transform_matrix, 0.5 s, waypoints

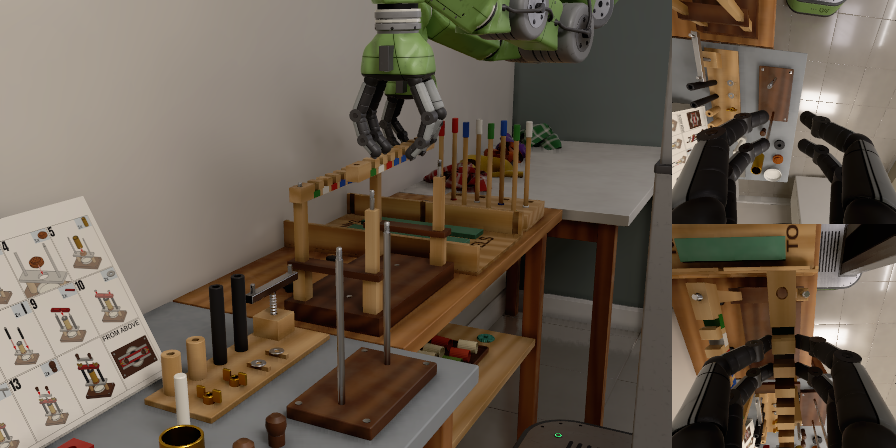R 343 335 1044, 0 -2 -100, -100 -1 0, 17, tips 19 -17 146, 18 16 146, -18 17 146, -18 -17 146. L 180 740 1117, -1 0 -100, -100 -8 0, 34, tips 18 25 146, 18 -25 146, -18 -25 146, -18 25 146. Base. Camera -275 1704 1301, 48 -84 -26, -87 -49 -2
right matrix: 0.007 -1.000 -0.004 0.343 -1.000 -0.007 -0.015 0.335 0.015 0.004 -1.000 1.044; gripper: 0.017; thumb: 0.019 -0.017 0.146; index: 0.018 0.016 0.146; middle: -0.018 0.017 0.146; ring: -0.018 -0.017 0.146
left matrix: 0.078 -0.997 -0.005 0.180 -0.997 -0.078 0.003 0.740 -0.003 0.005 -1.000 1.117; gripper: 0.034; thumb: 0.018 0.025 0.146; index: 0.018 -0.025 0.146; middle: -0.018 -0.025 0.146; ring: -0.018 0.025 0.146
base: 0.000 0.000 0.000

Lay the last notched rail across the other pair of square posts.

right matrix: 0.000 -1.000 -0.002 0.343 -1.000 0.000 0.001 0.337 -0.001 0.002 -1.000 1.040; gripper: 0.002; thumb: 0.019 0.013 0.131; index: 0.018 -0.026 0.119; middle: -0.018 -0.024 0.120; ring: -0.018 0.024 0.120
left matrix: 0.078 -0.997 -0.005 0.180 -0.997 -0.078 0.002 0.739 -0.002 0.005 -1.000 1.117; index: 0.018 -0.025 0.147
